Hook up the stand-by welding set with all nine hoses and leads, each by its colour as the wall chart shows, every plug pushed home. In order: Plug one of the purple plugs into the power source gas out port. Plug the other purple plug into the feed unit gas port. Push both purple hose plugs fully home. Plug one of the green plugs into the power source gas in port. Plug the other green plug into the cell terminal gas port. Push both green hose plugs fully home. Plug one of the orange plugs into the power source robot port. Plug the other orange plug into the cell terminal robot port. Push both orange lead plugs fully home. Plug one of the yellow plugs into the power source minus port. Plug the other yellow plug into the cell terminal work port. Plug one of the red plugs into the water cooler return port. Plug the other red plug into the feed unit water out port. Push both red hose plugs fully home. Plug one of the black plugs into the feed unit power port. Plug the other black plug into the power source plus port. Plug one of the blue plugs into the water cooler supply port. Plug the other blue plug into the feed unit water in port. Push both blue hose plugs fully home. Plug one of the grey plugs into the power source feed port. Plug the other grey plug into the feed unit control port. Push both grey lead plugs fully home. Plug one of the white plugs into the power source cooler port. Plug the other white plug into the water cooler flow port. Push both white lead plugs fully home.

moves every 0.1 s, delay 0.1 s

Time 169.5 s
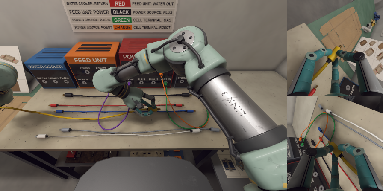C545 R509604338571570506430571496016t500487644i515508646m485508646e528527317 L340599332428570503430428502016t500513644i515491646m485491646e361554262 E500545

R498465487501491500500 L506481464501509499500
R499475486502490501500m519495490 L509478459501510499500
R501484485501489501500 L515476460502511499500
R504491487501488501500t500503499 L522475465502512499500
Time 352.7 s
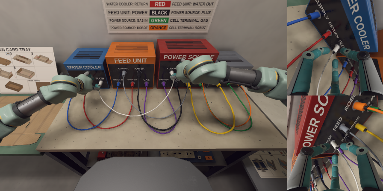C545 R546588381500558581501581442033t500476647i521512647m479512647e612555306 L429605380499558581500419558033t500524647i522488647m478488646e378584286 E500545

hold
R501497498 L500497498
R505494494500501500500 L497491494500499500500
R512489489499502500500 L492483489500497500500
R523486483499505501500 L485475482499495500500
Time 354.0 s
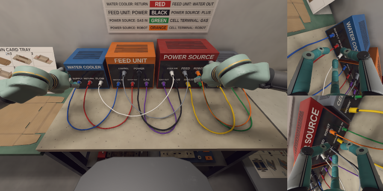C545 R575583365515561577487579440033t500476647i521512647m479512647e629551289 L410589363483561577485421559033t500524647i522488647m478488646e367571274 E500545

R565506462496519501500 L455496459496482499500
R565506462496519501500 L455498458497482498500
R565507462496519501500 L455500458496482498500
R563510465496518502500 L456504460496482499500
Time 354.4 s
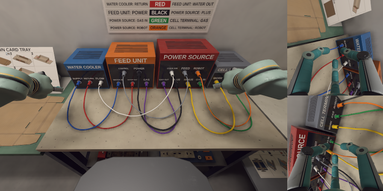C545 R597586353530565570473576441033t500476647i521512647m479512647e639551271 L394587349469565570472424558033t500524647i522488647m478488646e360563261 E500545

R561513468497517502500 L457507465496483499500
R558517474497516501500 L459513471497484499500
R554520480497514501500 L462516477497485499500
R547521486497512500500 L467519479498488499500
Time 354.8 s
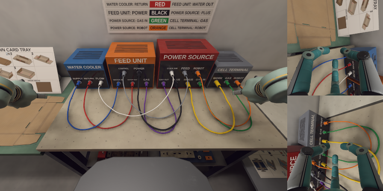C545 R614589345539568562462574444033t500476647i521512647m479512647e643552261 L382590339459567562462426555033t500524647i522488647m478488646e357559253 E500545

R539520490498510501500 L473519480498490499500
R529516493499507500500 L479516481498493500500
R520511494499505500500 L485511485499495500500
R511506496 L491506489
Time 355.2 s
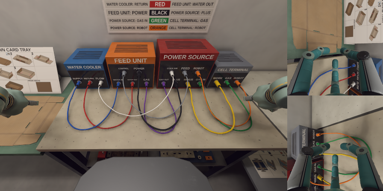C545 R628596341546570555455572447033t500476647i521512647m479512647e645554253 L372596332453569554454428552033t500524647i522488647m478488646e356556245 E500545

L496503494
R502500499500501500500
hold
hold
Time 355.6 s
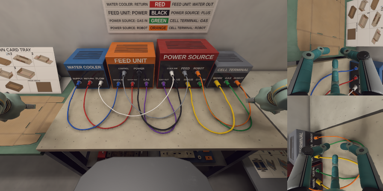C545 R630597340547570554454572447033t500476647i521512647m479512647e645554253 L370597331452569553453428551033t500524647i522488647m478488646e356555244 E500545

R500499499
hold
hold
hold
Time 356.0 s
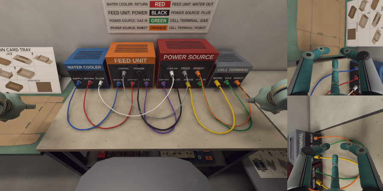C545 R630598340547570554454572448033t500476647i521512647m479512647e645554253 L370598331452569553453428551033t500524647i522488647m478488646e356555243 E500545

hold
hold
hold
hold
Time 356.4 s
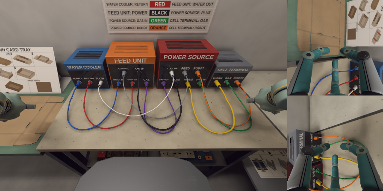C545 R630598340547570554454572448033t500476647i521512647m479512647e645554253 L370598331452569553453428551033t500524647i522488647m478488646e356555244 E500545

done
